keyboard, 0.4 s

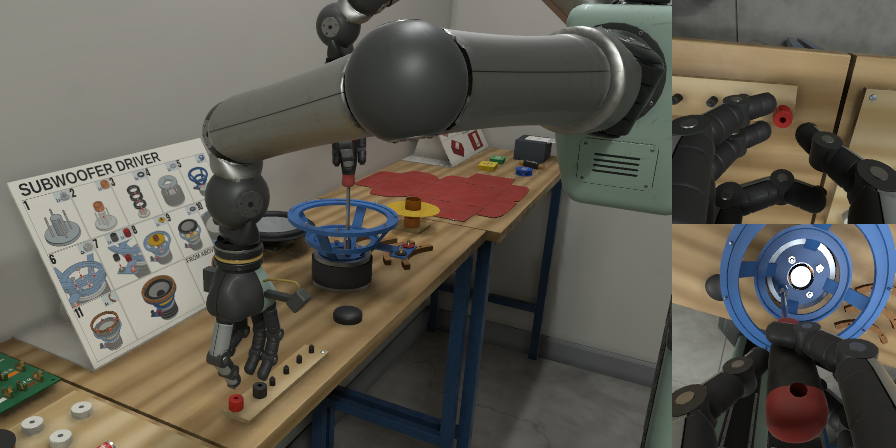R 32 271 1169, 12 99 0, 8 -1 100, 27, tips 0 -19 144, 23 -3 141, 0 26 146, -23 3 143. L -108 458 749, 1 100 -1, -48 0 -88, 18, tips 0 18 145, 23 -15 147, 0 -17 146, -23 20 108. Base. Camera 1380, 1 32 95, 100 -3 0

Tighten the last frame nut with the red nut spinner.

R> d3 r1 s1 q48 x15 L> x1
